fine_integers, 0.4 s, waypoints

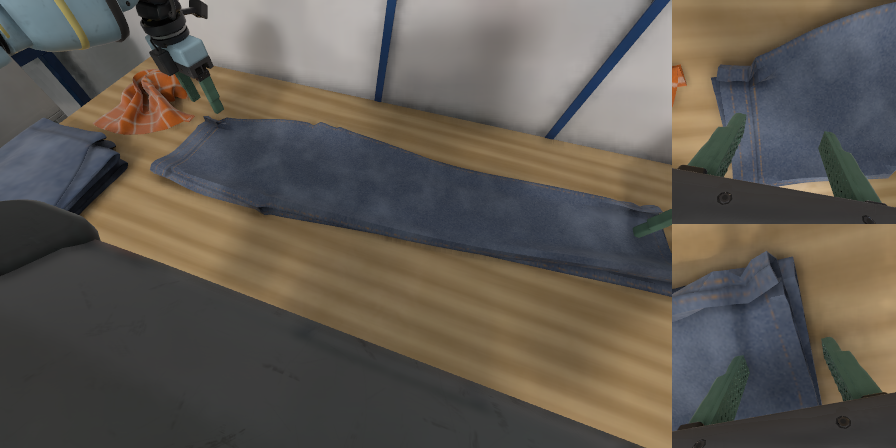R 630 -461 825, 4 12 -99, 1 -99 -12, 70. L 592 465 915, 3 -8 -100, -29 -95 7, 70. Base. Head 20 58. Camera 187 24 1274, 50 18 -85, 34 -94 0
62966,-46111,82474,-30182,-84,-598,7012,59234,46538,91506,30349,-4556,575,7038,0,0,0,3490,10123

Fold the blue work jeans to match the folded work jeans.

62957,-46036,81473,-30184,-90,-595,7012,54704,53020,90900,30208,17,26,7038,-7,12,2,3469,10099
